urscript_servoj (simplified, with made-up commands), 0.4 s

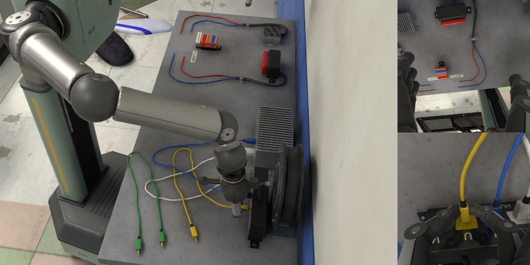R joints 101 34 -124 70 -56 16 27, 678 -292 900, 15 9 -98, -23 97 6, 5, tips 0 -12 143, 23 103 128, 0 11 145, -23 103 128. L joints -30 143 38 96 -79 43 -138, 518 326 1193, 0 0 -100, 0 -100 0, 126, tips 0 76 145, 23 -74 147, 0 -74 147, -23 -74 147. Torso joints 746. Base. Camera 798 -947 1899, -24 64 -73, 94 35 1
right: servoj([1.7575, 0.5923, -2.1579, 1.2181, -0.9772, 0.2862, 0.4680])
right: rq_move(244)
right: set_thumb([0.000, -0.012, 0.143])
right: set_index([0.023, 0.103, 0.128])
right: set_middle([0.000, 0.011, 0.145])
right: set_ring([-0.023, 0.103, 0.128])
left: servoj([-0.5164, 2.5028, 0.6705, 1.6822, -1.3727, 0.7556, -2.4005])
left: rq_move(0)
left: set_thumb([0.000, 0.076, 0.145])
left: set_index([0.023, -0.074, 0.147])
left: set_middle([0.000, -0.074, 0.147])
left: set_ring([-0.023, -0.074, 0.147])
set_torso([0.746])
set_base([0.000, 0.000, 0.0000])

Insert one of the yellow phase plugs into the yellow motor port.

right: servoj([1.7440, 0.5467, -2.1589, 1.1391, -0.9731, 0.3183, 0.4485])
right: rq_move(255)
right: set_thumb([0.000, 0.025, 0.117])
right: set_index([0.023, 0.104, 0.128])
right: set_middle([0.000, -0.039, 0.099])
right: set_ring([-0.023, 0.104, 0.128])
left: servoj([-0.5230, 2.5075, 0.6685, 1.6733, -1.3705, 0.7573, -2.4045])
